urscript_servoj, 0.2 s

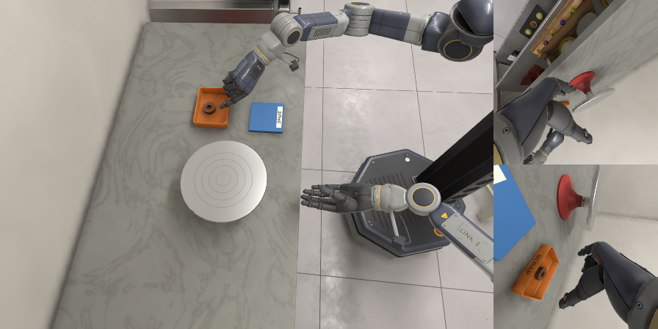R joints 43 77 -60 69 69 -51 -70, 726 -273 978, 74 -30 -60, 38 93 0, 72, tips 15 -13 123, 15 105 124, 6 43 75, -10 40 66, -22 39 60. L joints 53 93 -97 119 21 -43 -99, 571 110 999, 89 -35 28, -25 12 96, 96, tips 15 12 123, 21 -102 126, 4 -106 125, -13 -107 122, -28 -104 102. Torso joints 454. Base. Camera 721 321 1757, 0 -40 -92, -98 19 -8
servoj([0.7518, 1.3419, -1.0477, 1.2109, 1.2029, -0.8867, -1.2133]) # right
rq_move(64) # right
set_thumb([0.015, -0.013, 0.123]) # right
set_index([0.015, 0.105, 0.124]) # right
set_middle([0.006, 0.043, 0.075]) # right
set_ring([-0.010, 0.040, 0.066]) # right
set_little([-0.022, 0.039, 0.060]) # right
servoj([0.9273, 1.6280, -1.7007, 2.0700, 0.3619, -0.7559, -1.7314]) # left
rq_move(0) # left
set_thumb([0.015, 0.012, 0.123]) # left
set_index([0.021, -0.102, 0.126]) # left
set_middle([0.004, -0.106, 0.125]) # left
set_ring([-0.013, -0.107, 0.122]) # left
set_little([-0.028, -0.104, 0.102]) # left
set_torso([0.454])
set_base([0.000, 0.000, 0.0000])

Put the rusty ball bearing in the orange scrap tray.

servoj([0.8168, 1.3183, -1.0590, 1.3881, 1.1235, -0.9168, -1.0958]) # right
rq_move(65) # right
set_thumb([0.015, -0.012, 0.123]) # right
set_middle([0.006, 0.043, 0.074]) # right
set_little([-0.021, 0.039, 0.059]) # right
servoj([0.9262, 1.6276, -1.7014, 2.0682, 0.3621, -0.7558, -1.7314]) # left
set_index([0.021, -0.105, 0.124]) # left
set_ring([-0.012, -0.107, 0.122]) # left
set_base([0.000, 0.000, 0.0002])
